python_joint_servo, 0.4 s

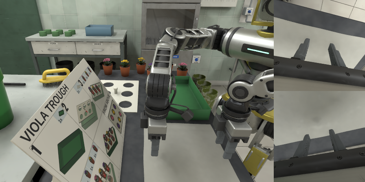R joints 96 1 -112 48 -71 78 -99, 564 -27 57, 0 0 -100, 60 80 0, 50. L joints 116 25 -127 111 -75 60 38, 391 100 55, 0 0 -100, 59 81 0, 50. Torso joints 390. Base. Camera 840 274 466, -50 -72 -47, -82 57 1
right.servo_j([1.674, 0.022, -1.947, 0.844, -1.242, 1.366, -1.734])
right.gripper.move(0.050)
left.servo_j([2.027, 0.443, -2.216, 1.941, -1.302, 1.039, 0.658])
left.gripper.move(0.050)
torso.move(0.390)
base.move(0.000, 0.000, 0.000)

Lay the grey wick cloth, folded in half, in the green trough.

right.servo_j([1.600, 0.004, -1.969, 0.813, -1.272, 1.305, -1.748])
left.servo_j([1.922, 0.435, -2.229, 1.922, -1.413, 1.002, 0.702])
